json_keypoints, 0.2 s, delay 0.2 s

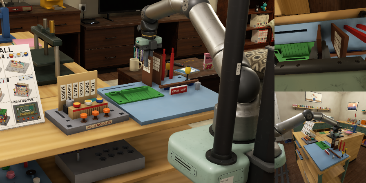R 718 -95 115, 0 0 -100, 0 -100 0, 8. Base. Camera -898 950 701, 80 -49 -35, -51 -86 4
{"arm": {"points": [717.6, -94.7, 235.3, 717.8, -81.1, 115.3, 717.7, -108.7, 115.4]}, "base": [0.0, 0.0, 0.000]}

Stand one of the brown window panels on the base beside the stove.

{"arm": {"points": [717.1, -93.6, 251.8, 717.4, -83.8, 131.8, 717.3, -103.8, 131.8]}, "base": [0.0, 0.1, 0.000]}
